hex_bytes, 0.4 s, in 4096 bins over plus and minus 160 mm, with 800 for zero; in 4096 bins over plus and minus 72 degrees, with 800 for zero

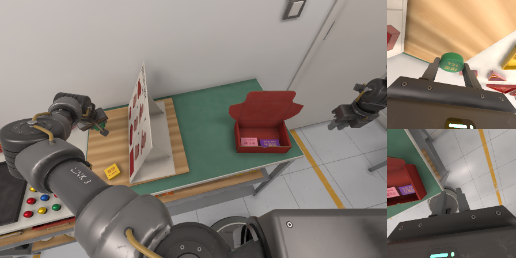R 525 606 389, 0 99 11, 100 0 -2, 24. L -465 686 480, -26 89 37, -82 0 -58, 54. Base. Camera 766, -3 84 54, 100 3 0

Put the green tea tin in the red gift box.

800800800800800800C7A8257404D881585E804871800800800
